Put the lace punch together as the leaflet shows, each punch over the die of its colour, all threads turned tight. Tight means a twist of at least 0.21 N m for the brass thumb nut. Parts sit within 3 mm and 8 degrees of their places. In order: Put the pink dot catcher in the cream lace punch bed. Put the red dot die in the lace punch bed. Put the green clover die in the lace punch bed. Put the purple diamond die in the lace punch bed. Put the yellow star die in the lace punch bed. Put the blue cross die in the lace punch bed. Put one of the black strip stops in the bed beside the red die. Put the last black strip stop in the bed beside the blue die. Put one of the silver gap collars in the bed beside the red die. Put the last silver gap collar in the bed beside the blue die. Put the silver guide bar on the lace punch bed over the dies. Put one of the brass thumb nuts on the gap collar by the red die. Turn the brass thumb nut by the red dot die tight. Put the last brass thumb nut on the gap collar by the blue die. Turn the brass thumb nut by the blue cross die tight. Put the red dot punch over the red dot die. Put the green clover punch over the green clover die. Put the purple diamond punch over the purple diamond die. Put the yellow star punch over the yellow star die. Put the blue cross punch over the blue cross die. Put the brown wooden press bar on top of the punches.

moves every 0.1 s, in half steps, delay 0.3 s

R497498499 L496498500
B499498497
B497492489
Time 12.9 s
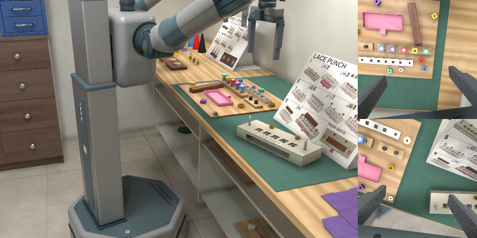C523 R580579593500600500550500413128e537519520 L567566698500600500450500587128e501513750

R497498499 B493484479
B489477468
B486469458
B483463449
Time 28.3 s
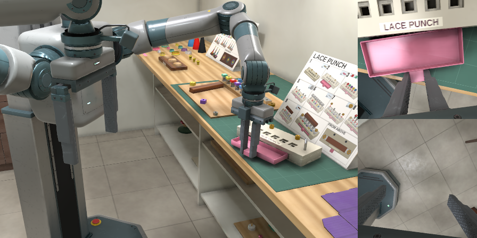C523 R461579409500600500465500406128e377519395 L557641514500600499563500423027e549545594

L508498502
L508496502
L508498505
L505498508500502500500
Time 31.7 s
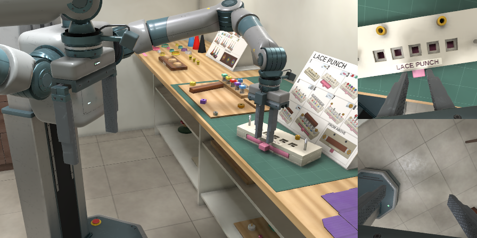C523 R461580409500600500465500406128e377519395 L571631526500600500558500419038e549544605

L501476629501546502500
L500484632501546502500
L501490634501546502500
L501494634500546500500
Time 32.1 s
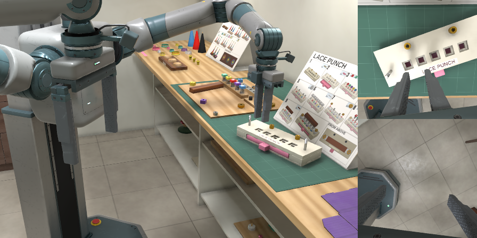C523 R461579409500600500465500406128e377519395 L571621544500600499540499408031e545538621

L501496634500546500500e456520607
L498496633502546499500e451520603
L498496633502546499500e447522599
L500496632502546499500e445528593
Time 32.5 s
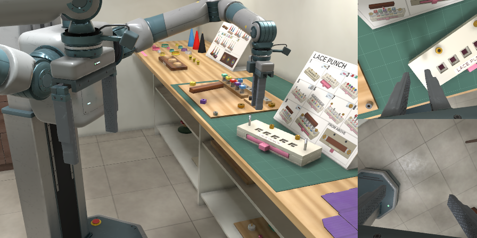C523 R461579409500600500465500406128e377520395 L572620567500600499513499401031e539541642

L500494632501546502500e442528588
L500494632501546502500
L500494632503546501500
L500496632502546499500
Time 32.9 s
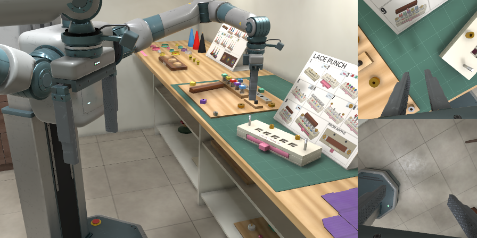C523 R461579409500600500465500406128e377519395 L572619590500600499485499401031e529545661

L500496632502546499500
L501496634500546500500
L498494633500548500500
L500494632502548499500
